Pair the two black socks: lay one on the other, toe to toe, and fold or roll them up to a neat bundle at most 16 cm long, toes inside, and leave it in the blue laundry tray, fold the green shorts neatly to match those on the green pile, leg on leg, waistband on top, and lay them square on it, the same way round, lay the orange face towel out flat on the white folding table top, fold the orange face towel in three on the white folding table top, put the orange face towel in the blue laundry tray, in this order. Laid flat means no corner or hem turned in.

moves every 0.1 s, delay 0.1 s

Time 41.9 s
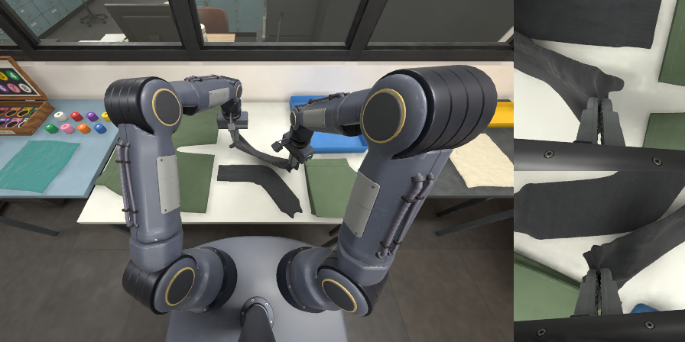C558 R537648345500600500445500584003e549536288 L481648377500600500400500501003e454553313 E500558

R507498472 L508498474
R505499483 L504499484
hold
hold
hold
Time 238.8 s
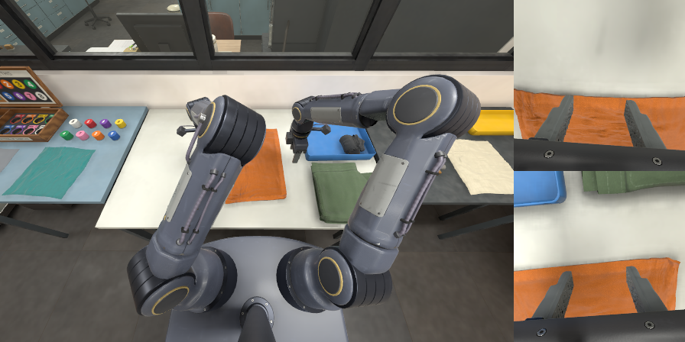C559 R540655365500600500502500400060e571552308 L459655364500600500498500600058e491558304 E500558

hold
hold
hold
hold
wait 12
L502500502501501500500
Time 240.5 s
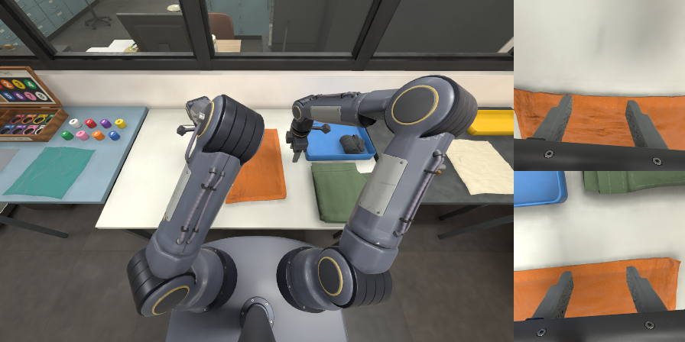C558 R540655366500600500502500400060e571553308 L459655364500600500499500600061e490558304 E500558

L506502506503503498500
L511505512506505496500
L515507519509506495500
L520508525513508493500
L524507529516509493500
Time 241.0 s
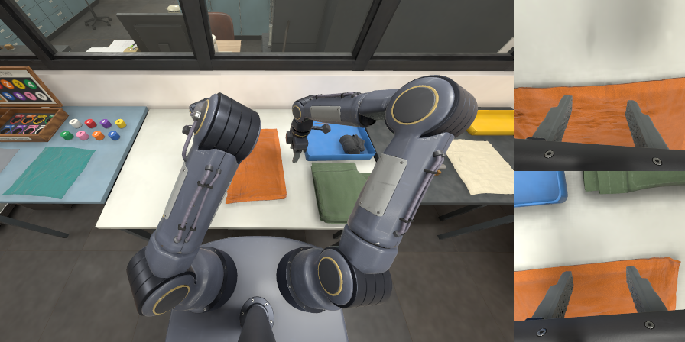C558 R540655366500600500502500400060e571553308 L466658373509599513508486599061e488557305 E500558

L527504532518508493500
L528501536520507493500
L527498538522506495500
L523494537523503497500
L519491534522500499500
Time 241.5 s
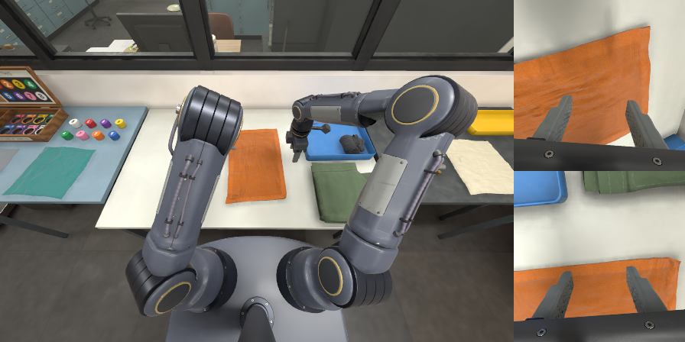C558 R540655365500600500502500400060e571552308 L480659392521586546516451585061e480556308 E500558

L512489529519497502500
L506489523516494505500
L499491515512491507500e479497505
L491495507506489509500e475498507
L483498501500487510500
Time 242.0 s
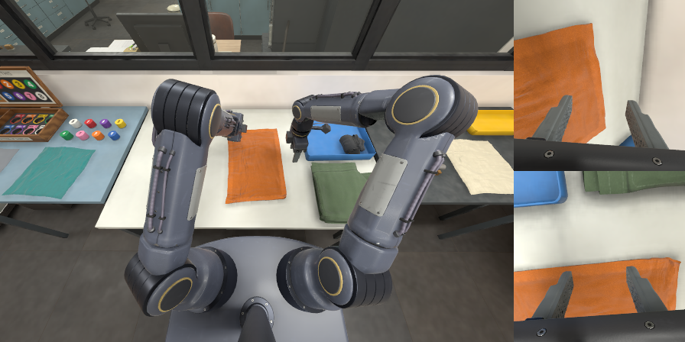C558 R540655365500600500502500400060e571552308 L482655403506574567513432573061e470554311 E500558

L474502496494486511500
L466506491489485510500e472505511
L465509487484487506500e472507511
L468509482480489503500e470509511
L475509478478492499500e469509510
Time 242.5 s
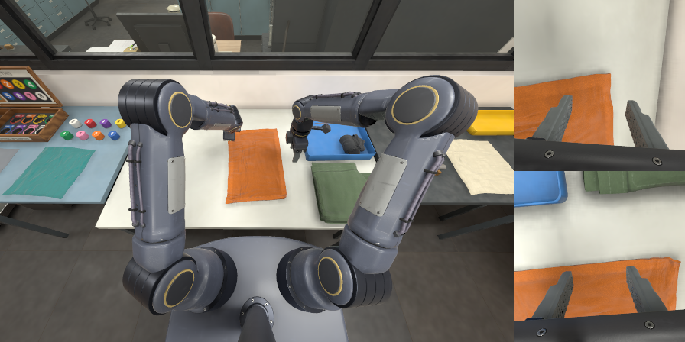C558 R540655365500600500502500400060e571552308 L466658398480586547502452588061e455556316 E500558

L484507475477495496500e471509509
L492504475478498493500e474509507
L498501476481501491500e478508505
R500499499 L501498479484502491500
L503495482486503491500
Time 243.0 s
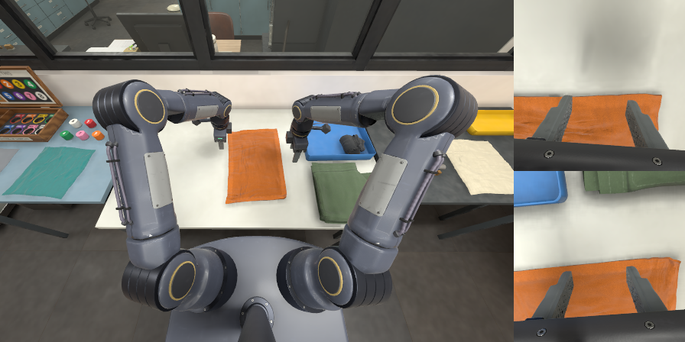C558 R540655365500600500502500400060e571552308 L463660385492599508496491600061e442560318 E500558

L504495487490503492500
L503496491494502494500
L502497494496501497500
hold
hold
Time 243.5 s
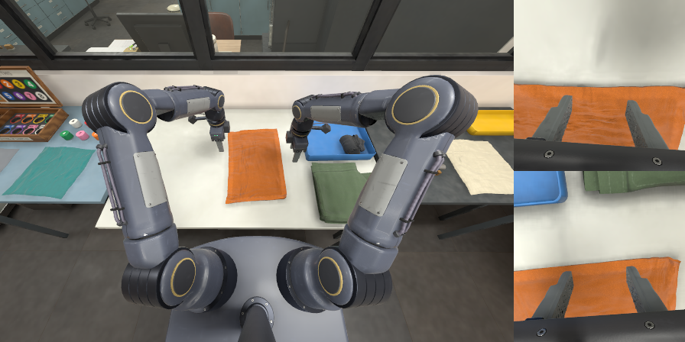C558 R540655365500600500502500400060e571552308 L464659382500600500499500600061e437561319 E500558

R499500501
R495500509 L502500503501499500500
R492501518 L505500507
R489503524 L506501508500499500500
R488504525500499500500 L507503508
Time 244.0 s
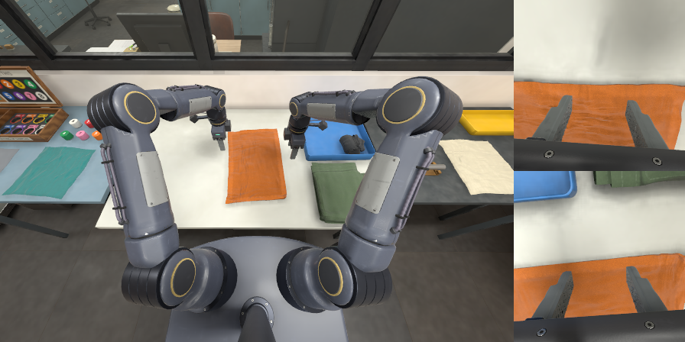C558 R537657374500600500502500400060e569556313 L466659385500600500498500600061e439563320 E500558

R487506526 L508504508500499500500
R488508526501499500500 L508505509
R488510527 L507507509500499500500
R489511525501499500500 L507509508500499500500
R490513523500499500500 L506511507
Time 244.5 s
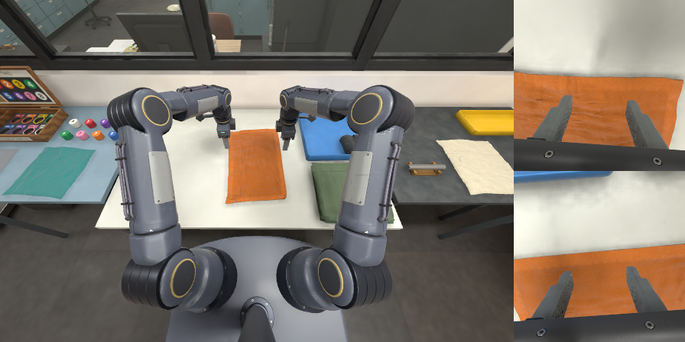C559 R531661387500600500504500400060e562568323 L470663389500600500496500600061e443568325 E500558

R491514520500498500500 L506512506500499500500
R491516518 L505513506501498500500
R493516515501499500500 L504514505
R495517511501499500500 L503514503500499500500
R497517507 L502514502500499500500
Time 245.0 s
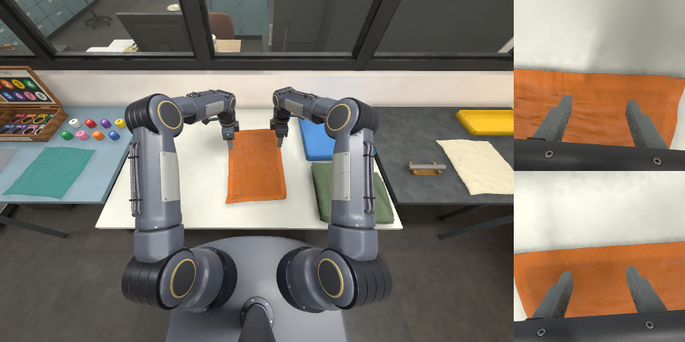C559 R527670396500600500506500400060e556579330 L472670393500600500494500600061e446575328 E500558

R498517504500499500500 L502515501500499500500
R499517502 L501515500
R500518500 L500517499
R500519499 L500519499
R500519499 L500519499
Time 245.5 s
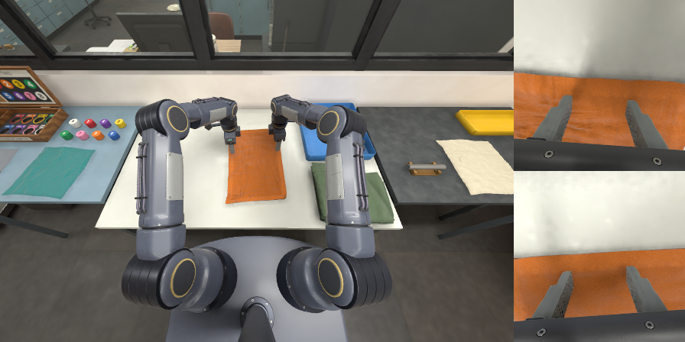C559 R526680398500600500507500400060e554586333 L473680393500600500493500600061e447580331 E500558

R500517499 L500517499
R500510499 L500510499
L500503499501499500497
hold
hold
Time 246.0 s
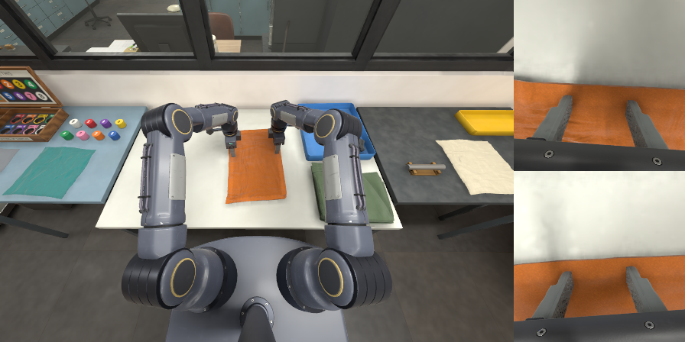C558 R526684398500600500507500400060e554589334 L473684394500600501492499600061e447583333 E500558

L500502498499500500509
hold
hold
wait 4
R500504498500500500490 L500502499500500500490
R500504498500500500490 L500502499500500500490
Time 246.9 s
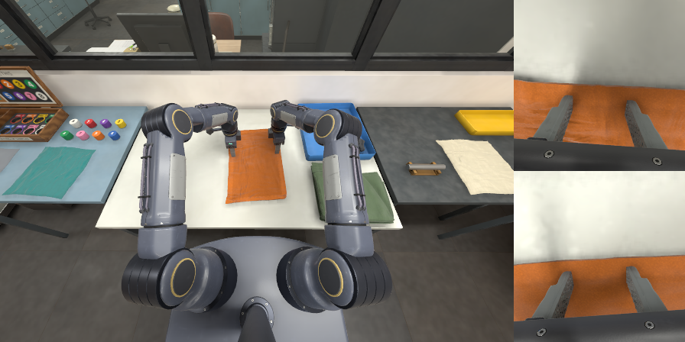C558 R526684398500600500507500400060e554589334 L473684394500600500492500600060e447583333 E500558

R500504498500500500490 L500502498500500500490
L500502498500501500491
R501504498499500500497
hold
hold
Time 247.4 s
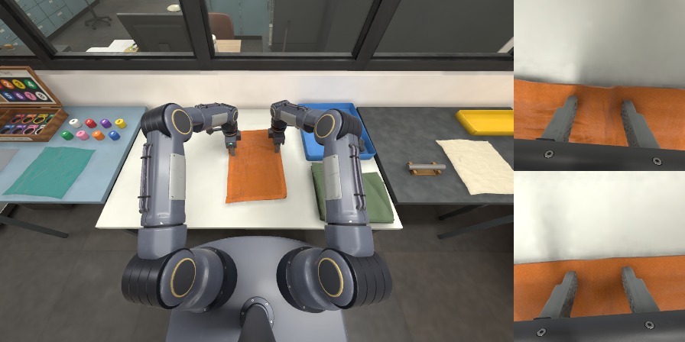C558 R526684398500600500507500400051e554589334 L473684394500600500493500600046e447583333 E500558

R501504498500500500500 L500502498500500500508
hold
hold
L500502499
hold
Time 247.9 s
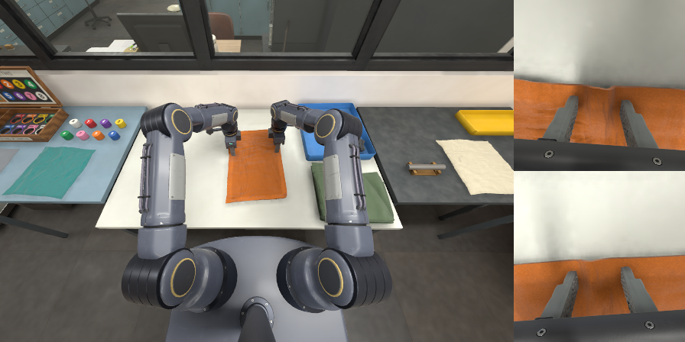C558 R526684399500600500507500400048e554589334 L473684394500600500493500600047e447583333 E500558

R500504497500500500490 L500502498500500500490
R500504497500500500490 L500502498500500500490
R501504498499500500497 L500502499499500500490
L500502499499500500490
L500502499500500500500
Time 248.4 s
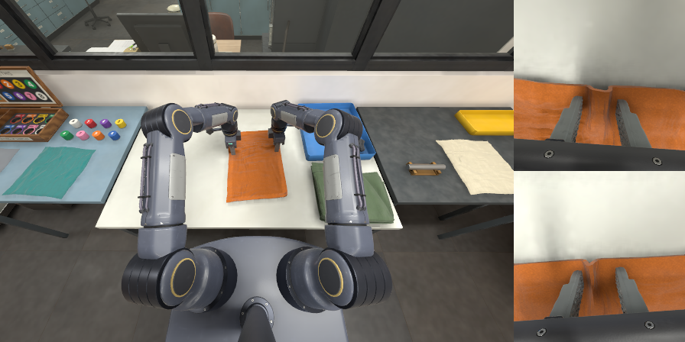C558 R526684398500600500507500400036e554589334 L473684394500600500493500600037e447583333 E500558

hold
L500502498
R500504498500500500490 L500502498500500500490
R500504498500500499490
R501504497500500499497 L500502498500500500497
